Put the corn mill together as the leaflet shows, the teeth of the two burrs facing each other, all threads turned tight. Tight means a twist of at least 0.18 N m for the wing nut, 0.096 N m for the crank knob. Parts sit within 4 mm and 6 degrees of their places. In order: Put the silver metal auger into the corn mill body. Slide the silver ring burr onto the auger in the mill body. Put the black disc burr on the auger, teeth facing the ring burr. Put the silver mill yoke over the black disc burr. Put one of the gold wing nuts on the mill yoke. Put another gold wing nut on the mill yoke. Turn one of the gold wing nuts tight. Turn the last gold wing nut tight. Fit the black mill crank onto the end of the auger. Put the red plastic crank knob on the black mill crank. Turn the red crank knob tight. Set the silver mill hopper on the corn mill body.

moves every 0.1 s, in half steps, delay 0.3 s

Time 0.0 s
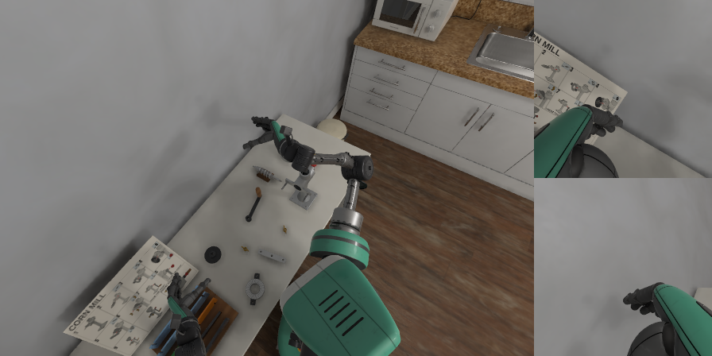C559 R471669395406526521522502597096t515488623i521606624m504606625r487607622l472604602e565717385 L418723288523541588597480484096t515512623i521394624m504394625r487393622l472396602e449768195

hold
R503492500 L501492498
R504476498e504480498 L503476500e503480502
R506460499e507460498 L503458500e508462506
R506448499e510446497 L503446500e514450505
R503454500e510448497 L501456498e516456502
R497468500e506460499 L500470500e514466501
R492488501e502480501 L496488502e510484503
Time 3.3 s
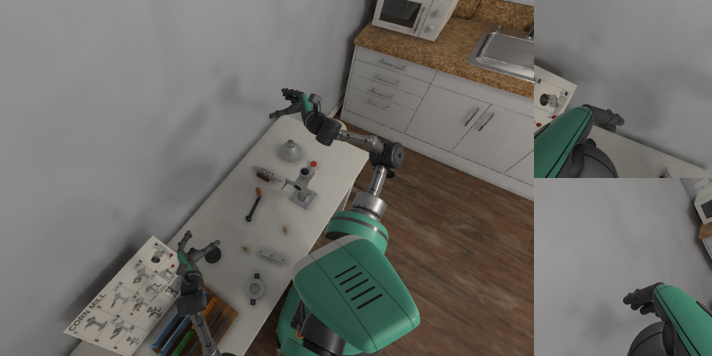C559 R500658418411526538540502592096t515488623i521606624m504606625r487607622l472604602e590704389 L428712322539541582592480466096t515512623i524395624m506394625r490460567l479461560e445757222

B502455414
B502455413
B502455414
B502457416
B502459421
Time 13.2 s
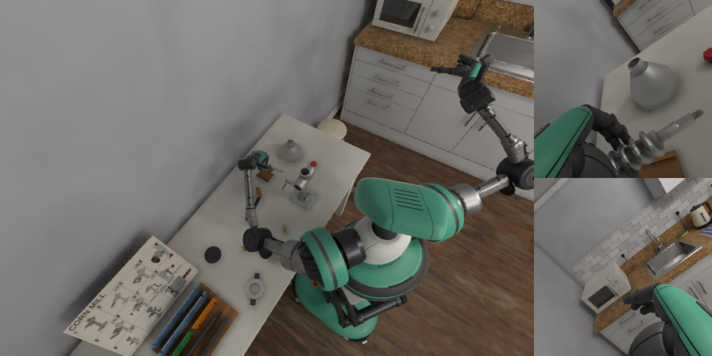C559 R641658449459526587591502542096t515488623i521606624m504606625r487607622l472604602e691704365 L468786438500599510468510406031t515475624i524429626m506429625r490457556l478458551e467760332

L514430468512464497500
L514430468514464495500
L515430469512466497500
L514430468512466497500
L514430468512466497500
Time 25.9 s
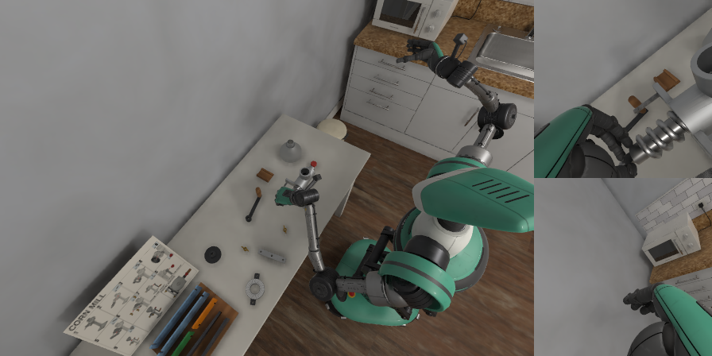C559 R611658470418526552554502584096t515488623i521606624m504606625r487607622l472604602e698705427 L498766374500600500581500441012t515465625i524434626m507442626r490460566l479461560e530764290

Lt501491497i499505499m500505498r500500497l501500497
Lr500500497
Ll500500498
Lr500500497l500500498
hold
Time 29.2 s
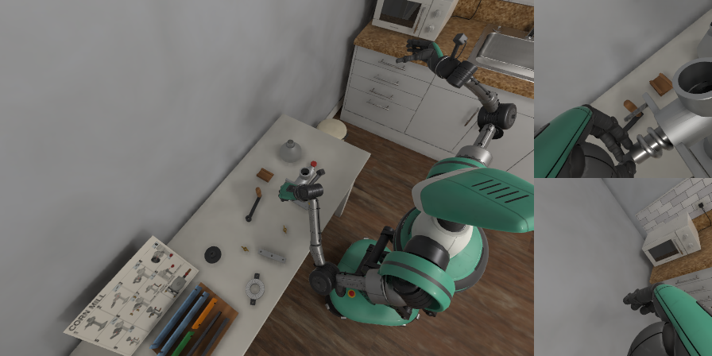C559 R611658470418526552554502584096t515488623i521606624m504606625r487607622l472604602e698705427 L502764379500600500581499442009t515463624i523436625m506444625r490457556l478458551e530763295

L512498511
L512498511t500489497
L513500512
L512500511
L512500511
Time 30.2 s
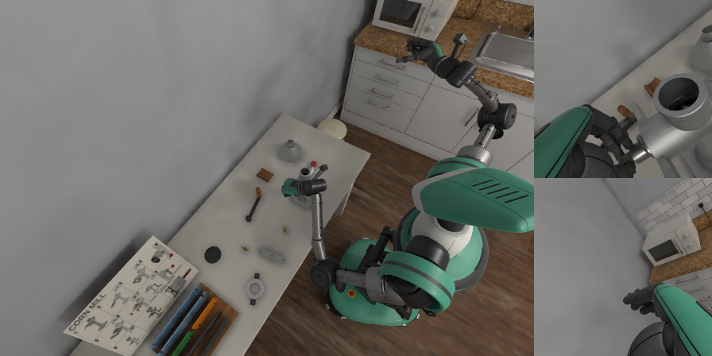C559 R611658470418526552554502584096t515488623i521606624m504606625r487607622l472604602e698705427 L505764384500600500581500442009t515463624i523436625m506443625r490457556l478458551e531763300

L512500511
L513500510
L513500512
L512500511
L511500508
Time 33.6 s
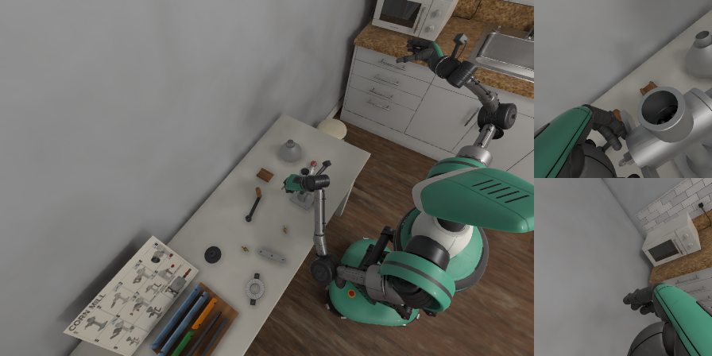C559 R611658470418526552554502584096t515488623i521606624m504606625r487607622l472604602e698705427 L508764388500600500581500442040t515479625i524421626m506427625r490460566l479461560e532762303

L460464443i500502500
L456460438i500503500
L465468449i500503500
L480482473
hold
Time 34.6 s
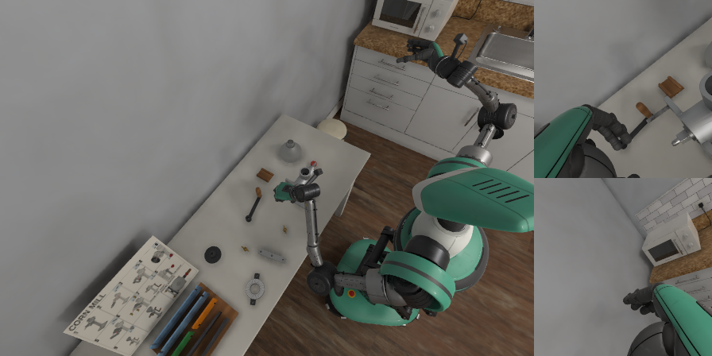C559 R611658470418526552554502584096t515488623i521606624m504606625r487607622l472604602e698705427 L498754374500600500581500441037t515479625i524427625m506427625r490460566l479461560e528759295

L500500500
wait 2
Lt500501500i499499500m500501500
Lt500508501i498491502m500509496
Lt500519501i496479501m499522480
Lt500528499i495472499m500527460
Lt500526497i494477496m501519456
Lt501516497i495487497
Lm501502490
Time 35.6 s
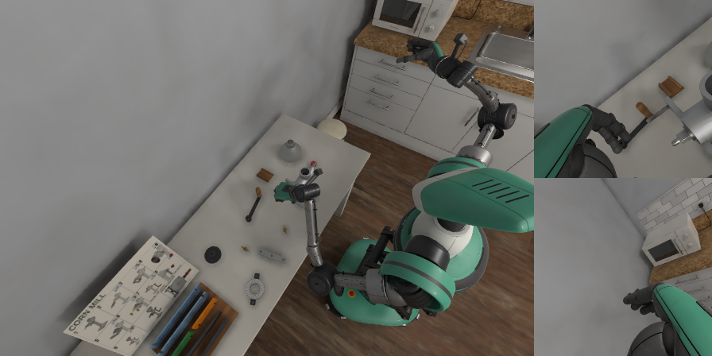C559 R611658470418526552554502584096t515488623i521606624m504606625r487607622l472604602e698705427 L498754374500600500581500441044t514487626i522418627m505438619r490460566l479461560e528759295

Lm500500496
Lt500501500
hold
hold
hold
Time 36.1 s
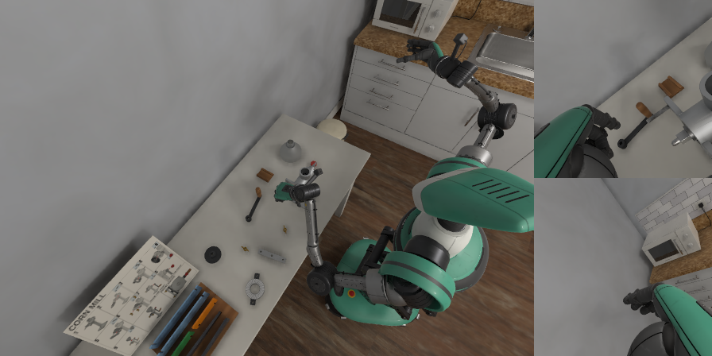C559 R611658470418526552554502584096t515488623i521606624m504606625r487607622l472604602e698705427 L498754374500600500581500441071t515512623i515396624m506457576r490460566l479461560e528759295

L488496479500510500500t500495501i500505501
L473494455500522500500t500489501i500511501
L459502427500530500500t500489501i500512501
L455514412500532500500t500489500
L454526401500532500500t500490495i499509491
L454530401500530500500t500488488i500510486
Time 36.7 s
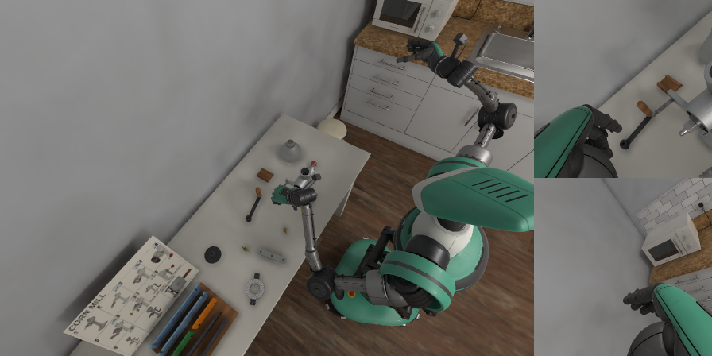C559 R611658470418526552554502584096t515488623i521606624m504606625r487607622l472604602e698705427 L496754370500600500576500435063t515507624i515402626m506456574r490460566l479461560e527759291

L455534402500528500500t501489489i500508491
L457538403500524500500t500494498i500502502m500500499r500500499l500500499
L457542403500524500500t500499496i500501496m500500501r499500500l501500500
L459544405500524500500t499498496i500501498m500501500
L459546405500522500500t500494494i501505496m500500498r500500498l500500499
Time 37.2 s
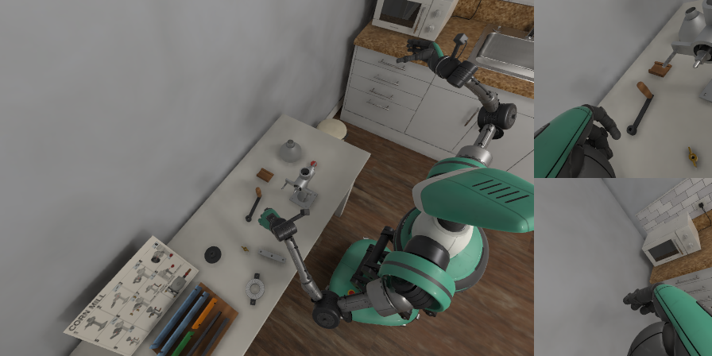C559 R611658470418526552554502584096t515488623i521606624m504606625r487607622l472604602e698705427 L483761344500600500554500416035t516487614i515419615m506456574r490460566l479461560e529762269

L460548406500522500500t500500496i500500496m500499500r501500500l500500501
L460550406498522499500t500500501i500501499m500499500l500500499
L460550406497522500500t500503499i500498497r500500501l500500501
L462552407499524502500t500500501i500501500
L462554410499524502500t500496499i500505499m500501498r499499498l500500498
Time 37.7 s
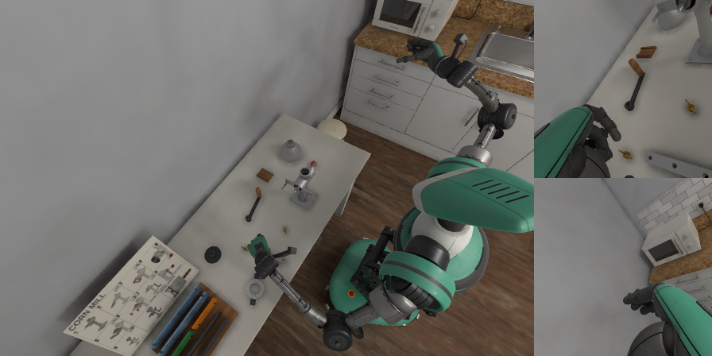C559 R611658470418526552554502584096t515488623i521606624m504606625r487607622l472604602e698705427 L473771323500600501538500408029t515483610i516422613m506456573r490460565l479461559e535763253

L462558410500526500500t500501499i500499499m500501501r500500501l501500500
L463558413500528500500r500500501
L465562417499530502500l500500501
L467564421497534500500
L473564435497536500500
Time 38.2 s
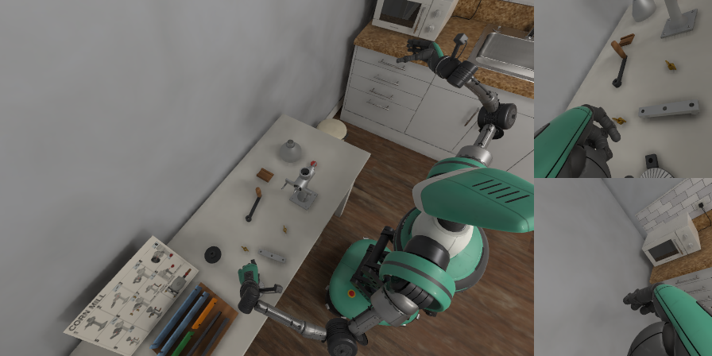C559 R611658470418526552554502584096t515488623i521606624m504606625r487607622l472604602e698705427 L463784300500600500519500402028t515483610i516424611m506457573r490459565l479461558e537761247

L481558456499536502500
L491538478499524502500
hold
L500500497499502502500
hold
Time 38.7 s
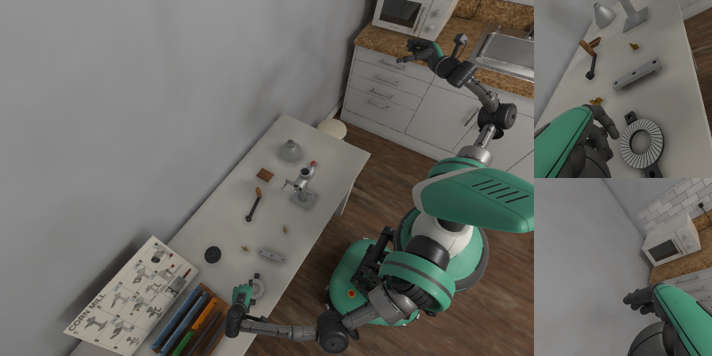C559 R611658470418526552554502584096t515488623i521606624m504606625r487607622l472604602e698705427 L455801282500600501487501401032t515486609i516420610m506457575r490460566l478461559e530755252

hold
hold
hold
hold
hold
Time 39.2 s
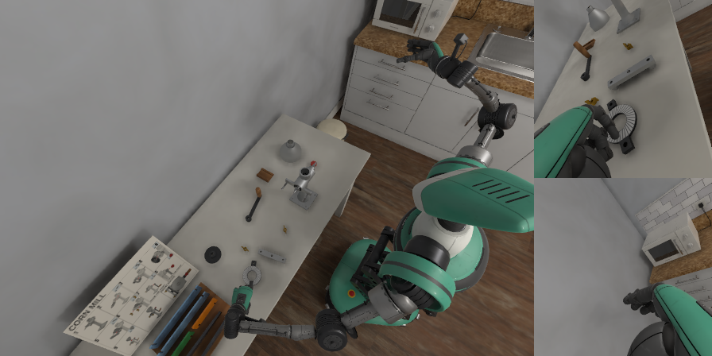C559 R611658470418526552554502584096t515488623i521606624m504606625r487607622l472604602e698705427 L455802281500600500485500401032t516486609i516420610m506457575r490460566l478461559e529754254

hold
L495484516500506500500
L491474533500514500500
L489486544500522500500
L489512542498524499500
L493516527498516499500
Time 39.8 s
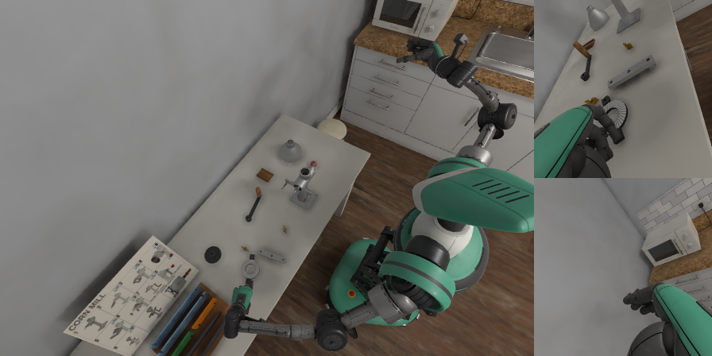C559 R611658470418526552554502584096t515488623i521606624m504606625r487607622l472604602e698705427 L454801282500600500484500401032t516486609i516420610m506457575r490460566l478461559e529754254

hold
hold
hold
hold
L499492514500496500500
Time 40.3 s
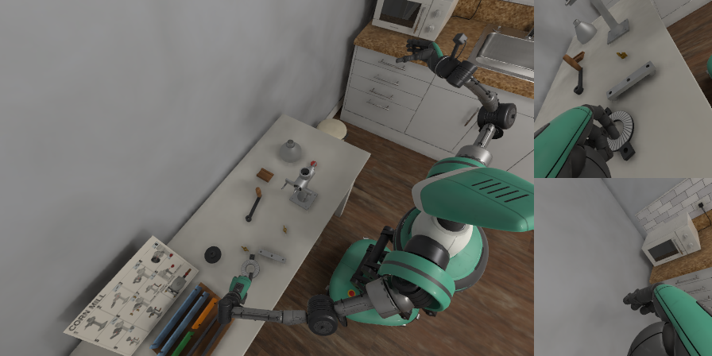C559 R611658470418526552554502584096t515488623i521606624m504606625r487607622l472604602e698705427 L452801290501600500470500405032t515486609i516420610m506457575r490460566l478461559e523749264

L496486529502490501500
L494476545502486501500
L493474550500484500500
L493496547500482500500
L494524538503480500500
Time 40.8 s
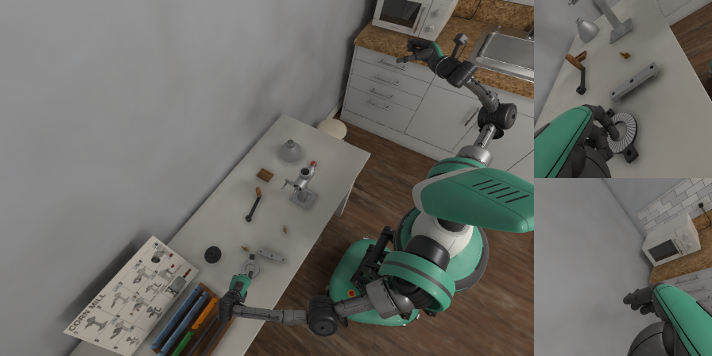C559 R611658470418526552554502584096t515488623i521606624m504606625r487607622l472604602e698705427 L452799293500600500473500404032t515486609i516420610m506457575r490460566l478461559e523750264

L496530522
hold
hold
hold
hold
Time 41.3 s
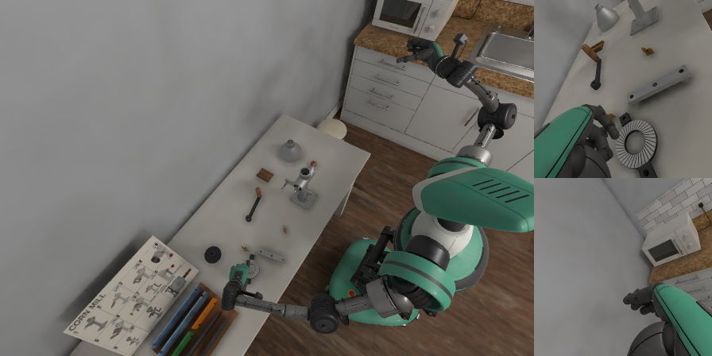C559 R611658470418526552554502584096t515488623i521606624m504606625r487607622l472604602e698705427 L451801303500600501487501401032t515486609i516420610m506457575r490460566l478461559e525754265

L500516500
L499536502499500502500
L499552502
L499556502
L500552500500502500500
L500542500
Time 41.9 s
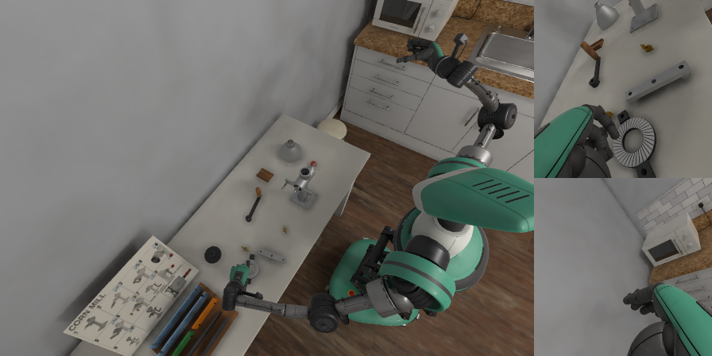C559 R611658470418526552554502584096t515488623i521606624m504606625r487607622l472604602e698705427 L451804303500600501487501401032t515486609i516420610m506457575r490460566l478461559e525754266

L500522500
L500508500
hold
hold
L500500500
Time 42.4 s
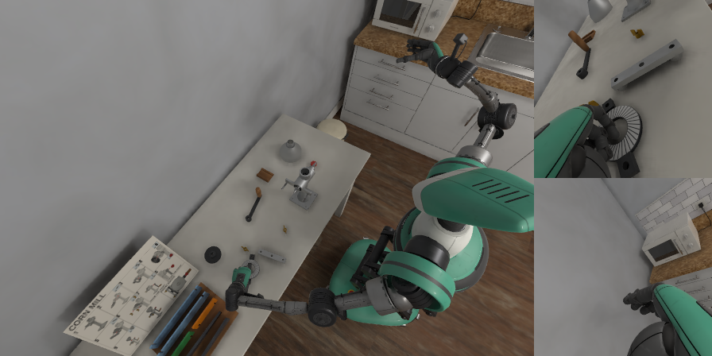C559 R611658470418526552554502584096t515488623i521606624m504606625r487607622l472604602e698705427 L451815303500600501486501401032t515486609i516420610m506457575r490460566l478461559e524755270

L500504500
L498508499498500499500
L497512500
L499512502
L500500500
hold
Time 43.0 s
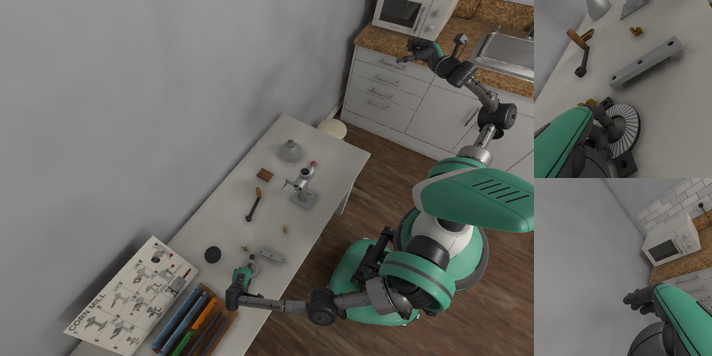C559 R611658470418526552554502584096t515488623i521606624m504606625r487607622l472604602e698705427 L450816303500600500486500401032t516486609i516420610m506457575r490460566l478461559e524754271

hold
hold
hold
hold
Lt500499499i500501499
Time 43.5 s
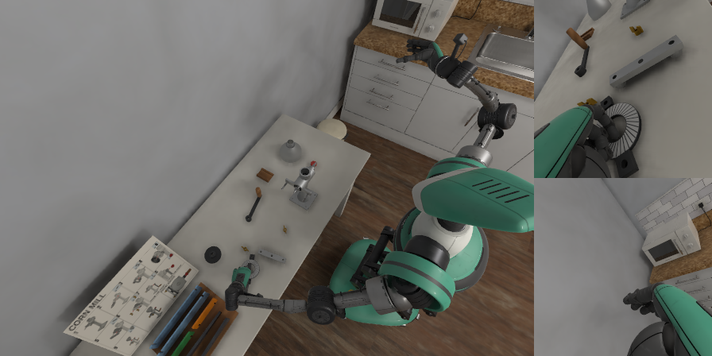C559 R611658470418526552554502584096t515488623i521606624m504606625r487607622l472604602e698705427 L450817303500600500486500401032t515486609i516420610m506457575r490460566l478461559e523754272

Lt501495498i501505498
L502504501
hold
Lt501495499i501505500
Lt500497499i500504499m500500499
L501502498t500489497i501511496m500500497r500500497l501500498
L501506498t501482495i503517493
L498508499t502481494i504519492m500500497r500500497l501500497
L498510499t502480494m500500497r500500497
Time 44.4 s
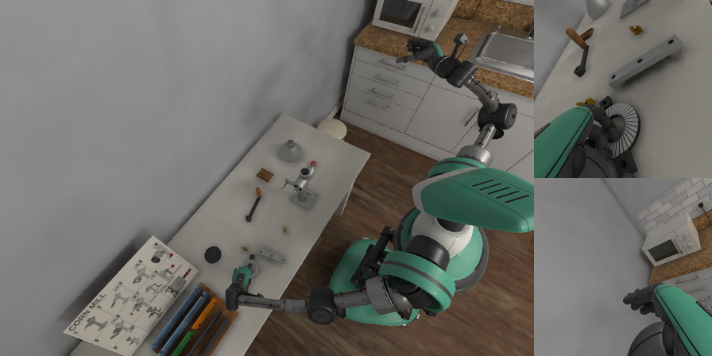C559 R611658470418526552554502584096t515488623i521606624m504606625r487607622l472604602e698705427 L450817303500600500486500401025t516481607i517426608m506457575r490460566l478461559e524754272

L500510500498500499500m500500497r500500497l501500498
L501508498m500500497r500500497l500500498
Li502520492m500500497r500500497l500500498
hold
Lm500500497r500499497l500499498
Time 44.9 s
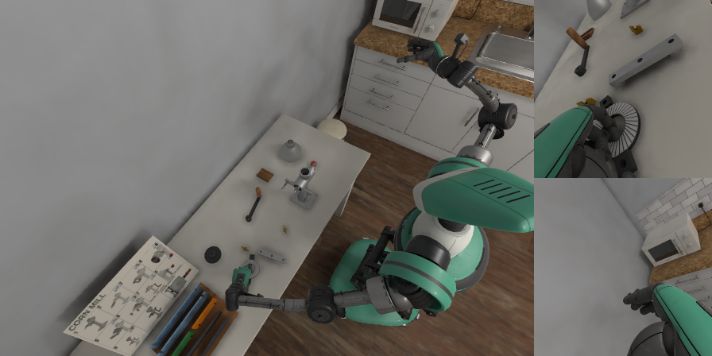C559 R611658470418526552554502584096t515488623i521606624m504606625r487607622l472604602e698705427 L450817303500600500486500401024t517480606i518426608m506457570r490460562l479461556e523753273

hold
L500506500m500500497l500499498
hold
Lm500499498r499499499l500499499
L501508498
hold
Lm500499500r500499499l500499499
hold
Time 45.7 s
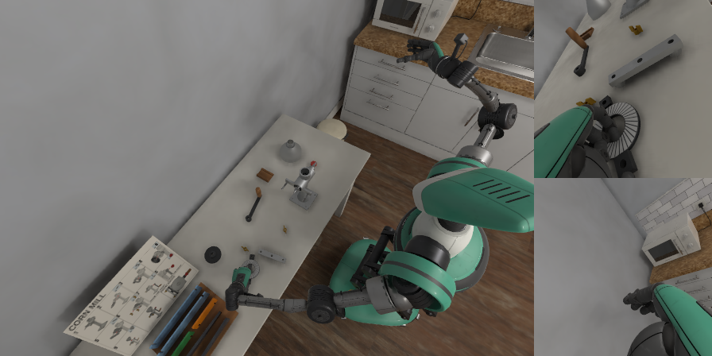C559 R611658470418526552554502584096t515488623i521606624m504606625r487607622l472604602e698705427 L450817303500600500486500401024t517480606i518426608m506456563r490458557l478459552e523753273

hold
L500484500
L504460495501498498500
L511436478508492496500t501482494i502518492r500499500
L525426456516488492500t502485495i502516492m500500499
L537424443523482489500t501484495i502517492
L543430445525480486500t502482494i503519490
L546436455527478483500t501481494i503520490
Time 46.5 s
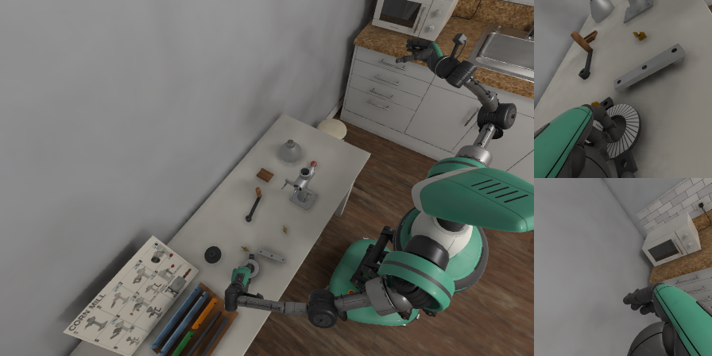C559 R610658470418526552554502584096t515488623i521606624m504606625r487607622l472604602e698705427 L451811302502600501488501401024t517480607i517426609m506455563r490458556l478458551e525755268

L543438469527480480500
L544440485527480480500
L543442499525480479500
L544446515525480476500
L543446527523482475500
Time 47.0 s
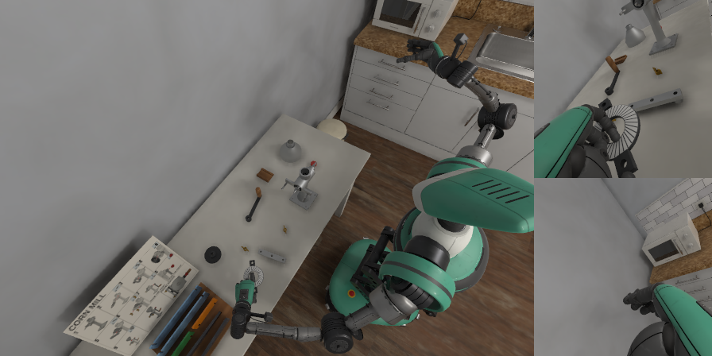C559 R611658470418526552554502584096t515488623i521606624m504606625r487607622l472604602e698705427 L461794290511597522507522403025t517480607i516426609m506455562r490457556l478458551e535761251

L542450541522482474500
L542454551522482474500
L542458561520484473500
L540460570521486471500
L540464577520486470500
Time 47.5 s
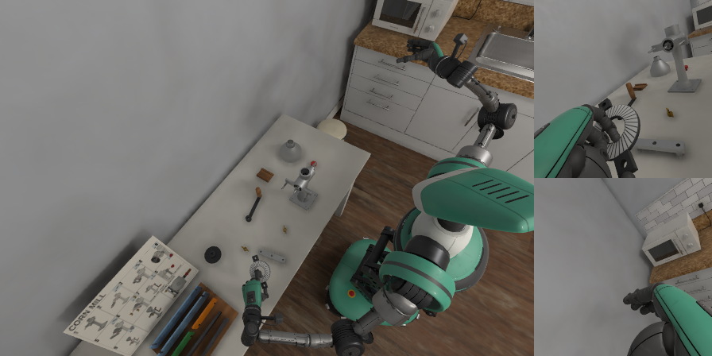C559 R611658470418526552554502584096t515488623i521606624m504606625r487607622l472604602e698704427 L472780295524587544529537411025t517480607i516426609m506455562r490457556l478458551e544768247

L538468583520486470500
L537472587518488469500
L538474590518490469500
L538480593517490467500
L537484595517490467500
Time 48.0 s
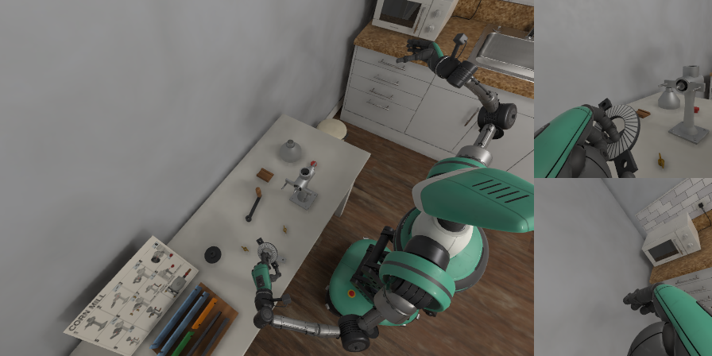C559 R611658470418526552554502584096t515488623i521606624m504606625r487607622l472604602e698704427 L483770314537571560550540423025t517480607i516426609m506455562r490457556l478458551e552777252

L535488593515492466500
L535492591515492466500
L533496589515494466500
L533502587515494466500
L533504584515496466500
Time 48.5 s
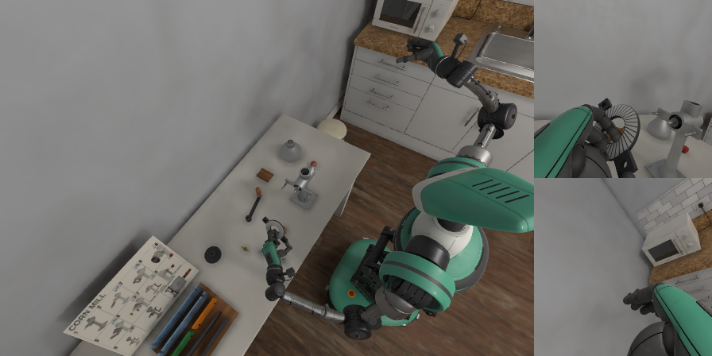C559 R611658470418526552554502584096t515488623i521606624m504606625r487607622l472604602e698704427 L493765337549549572567532433025t517480607i516426609m506455562r490457556l478458551e557784261

L533508579512496467500
L532510574512496467500
L533514569512498467500e529514531
L532518564513498465500e522508514
L530520554512498467500e518506506
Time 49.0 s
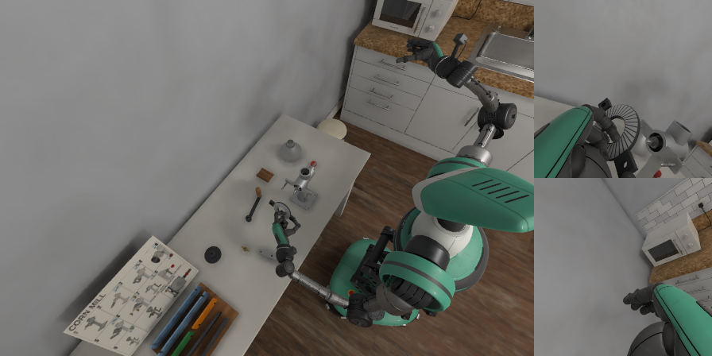C559 R611658470418526552554502584096t515488623i521606624m504606625r487607622l472604602e698704427 L502765359556525579577517439025t517480607i516426608m506455562r490457556l478458551e563789271

L518514533508498479500
L508504513
L502498501500500500500
hold
hold
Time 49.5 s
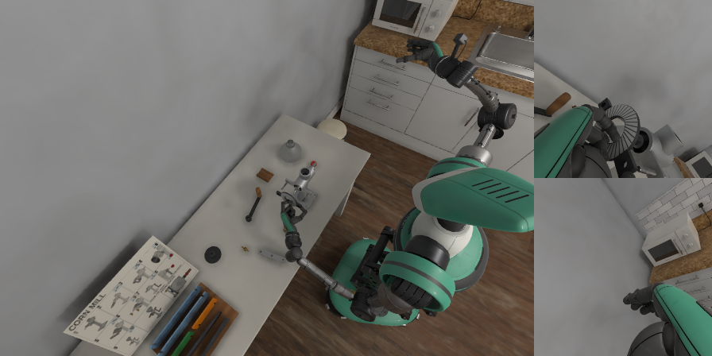C559 R611658470418526552554502584096t515488623i521606624m504606625r487607622l472604602e698705427 L510768374559501581581500441025t517480607i516426608m506455562r490457556l478458551e569791275

L502498501503500502500
L505496504505498504500
L508496506506498505500e507502500
L510494507509498504500e508502499
L510496507508498503500e507502500
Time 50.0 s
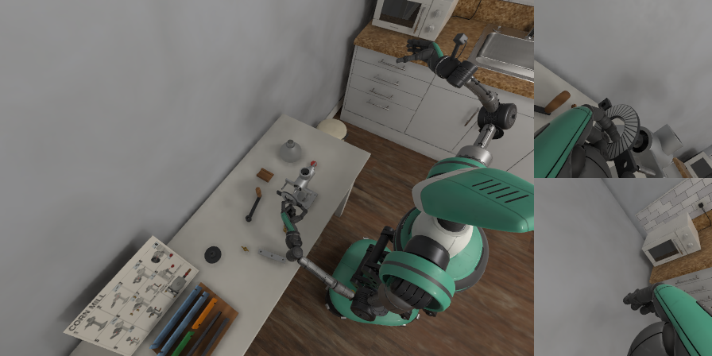C559 R611658470418526552554502584096t515488623i521606624m504606625r487607622l472604602e698704427 L510768374559501581581500441025t517480607i516426608m506455562r490457556l478458551e569791276

L508496509e506500499
L507496510e501500498
L507498510502500501500e500498497
L508498509e498500496
L510500510t499481494i504520489e498500496
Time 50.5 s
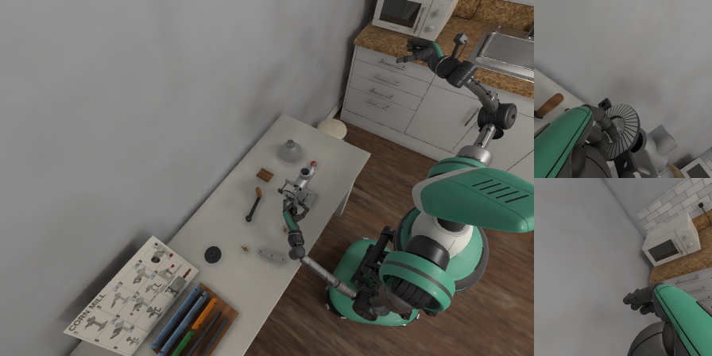C559 R611658470418526552554502584096t515488623i521606624m504606625r487607622l472604602e698705427 L512767376557498582582505443025t517480607i516426608m506455562r490457556l478458551e571792276

L509500512e498500496
L507500510e497498498
L507500510e497498498
L506500509
hold
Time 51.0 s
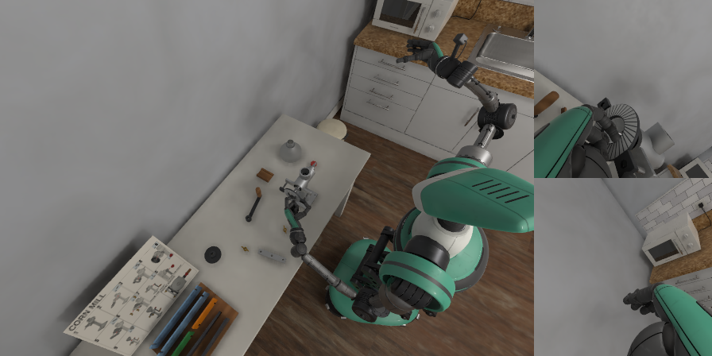C559 R611658470418526552554502584096t515488623i521606624m504606625r487607622l472604602e698705427 L514767378557497582582506443025t517480607i516426608m506455562r490457556l478458551e571791275

hold
hold
hold
Lt499485496i503514494
Lt500496499i501504499
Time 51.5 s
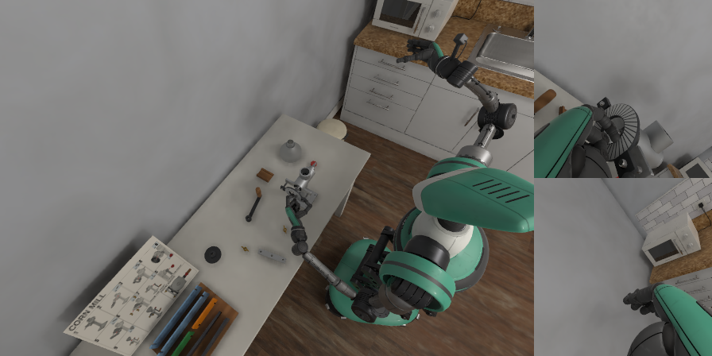C559 R611658470418526552554502584096t515488623i521606624m504606625r487607622l472604602e698705427 L515767380557497582582506443025t517481607i516426608m506455562r490457556l478458551e570791275

Lt500501500i500499500
Lt499502500
Lt498502501i499498500
Lt498503502i499497500
Lt500503502
Lt501501500i500497500m500501502r500501502l500501501
L500500497m500501507r500503503l500501503
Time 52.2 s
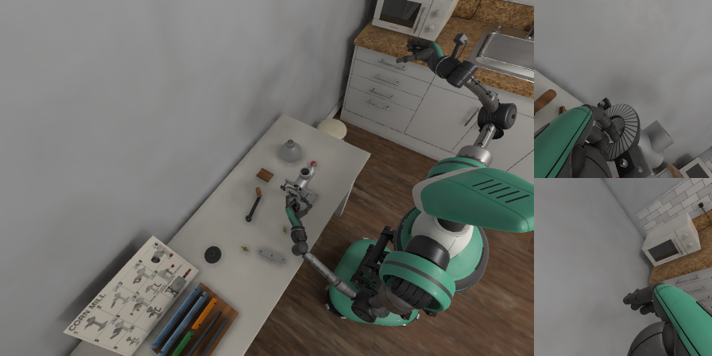C559 R611658470418526552554502584096t515488623i521606624m504606625r487607622l472604602e698705427 L515767380557497582582506443028t517483607i516425608m506455562r490457556l478458551e570791275

L494500491t500499498i500499500m500502508r500502506l500502503
L490500483t499500499m500501507r500501504l501502506
L485500479t499500499m500500506r500500503l501501504
L487502480r500500502
L491500488r500500502l500500502
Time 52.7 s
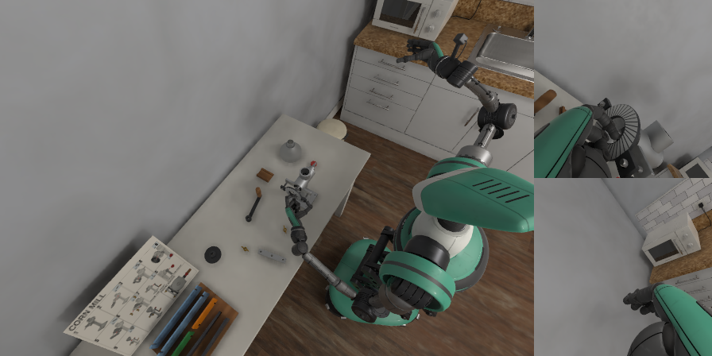C559 R611658470418526552554502584096t515488623i521606624m504606625r487607622l472604602e698705427 L515767379557497582582506443030t517484608i516421608m506457568r490459559l478459553e570791274

Lr500500502
Lr500500502
Lr500500502l501500501
Lt500501501r500500502
L493500502495500494500t499504505i499496506
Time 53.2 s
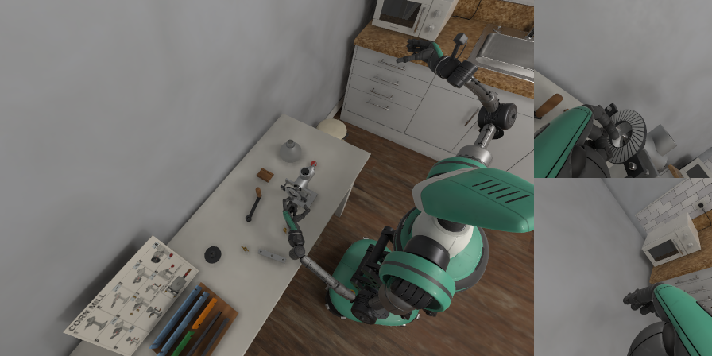C559 R611658470418526552554502584096t515488623i521606624m504606625r487607622l472604602e698705427 L512767376557497582582506443030t516484607i516421608m506457574r490459564l478461558e570791273

L481498506486500482500l500500501
L473496510480502473500
L470498510479504472500i500500501
L470498510479504472500
L467498511479502472500
L473496510479500472500
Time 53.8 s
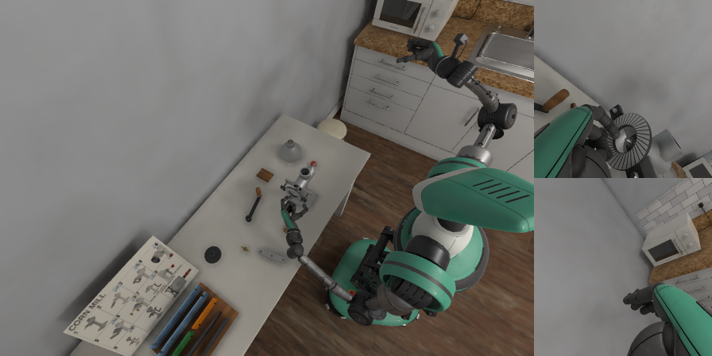C559 R611658470418526552554502584096t515488623i521606624m504606625r487607622l472604602e698705427 L509767377557498582582493443036t515488612i515417613m506457574r490459566l479461560e564789272

L480498507477500473500
L489498504479500472500
L495498504479500472500
L507500510482502474500
L516498522487502480500
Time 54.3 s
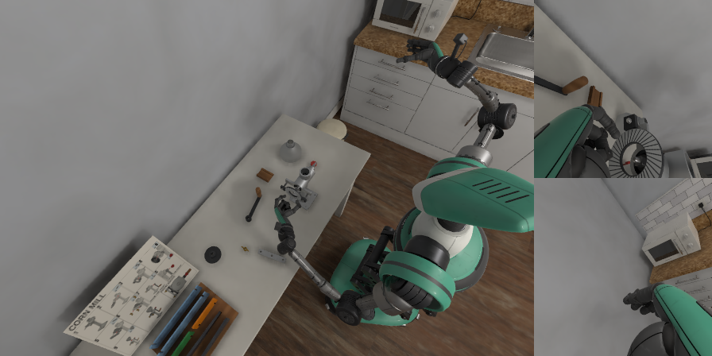C559 R611658470418526552554502584096t515488623i521606624m504606625r487607622l472604602e698705427 L502767380558499581575463445036t515488612i515418614m506457574r490459566l479461560e553784272

L518498523491500488500
L509498514
hold
L500500500
hold
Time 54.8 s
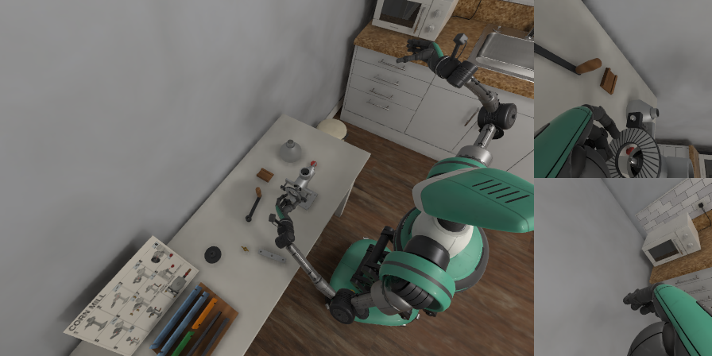C559 R611658470418526552554502584096t515488623i521606624m504606625r487607622l472604602e698705427 L504767383559500581566442452036t515488612i515418614m506457574r490459566l479461560e548781273

hold
L504498505
L507498508
L507498510
L507500510
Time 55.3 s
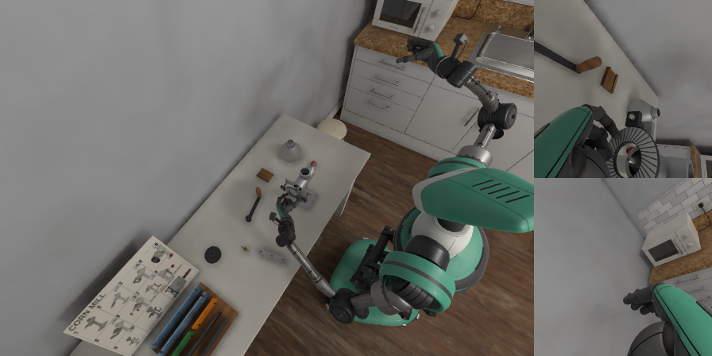C559 R611658470418526552554502584096t515488623i521606624m504606625r487607622l472604602e698705427 L504767384558500581566442452036t515488612i515418614m506457574r490459566l479461560e548781274

L507500510
L509500512
L509498512t500501501
L509498512502502501500
L507498510
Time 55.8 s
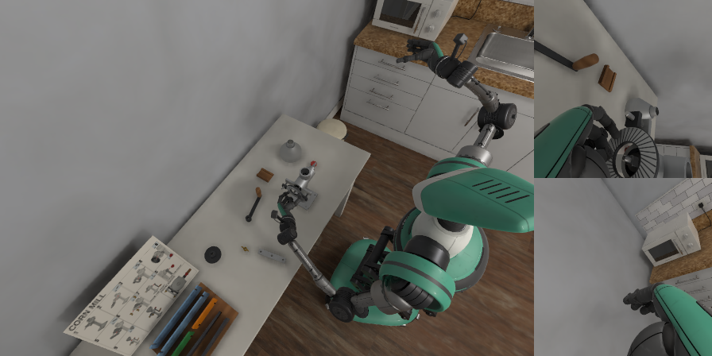C559 R611658470418526552554502584096t515488623i521606624m504606625r487607622l472604602e698705427 L506767386558500581566442452036t515488612i515418613m506457574r490459566l479461560e548781275

L507500510
L507500510
L507500510
L507498510t500500499
L509498512
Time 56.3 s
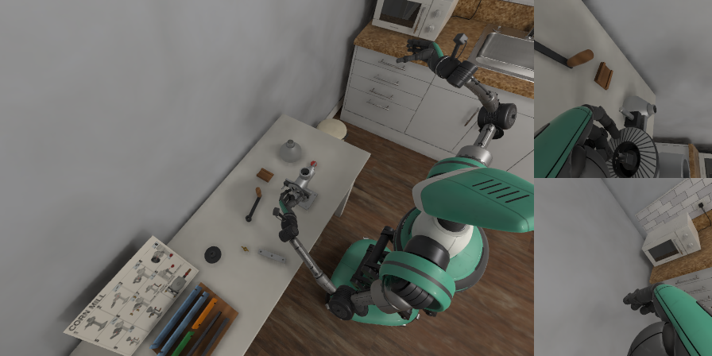C559 R611658470418526552554502584096t515488623i521606624m504606625r487607622l472604602e698705427 L508767389559500581566443451037t515489613i515418613m506457574r490459566l479461560e548781276

L509498512
L512498511i500499500
L502500501500500500500
Lt500500501
L502500501i500500501
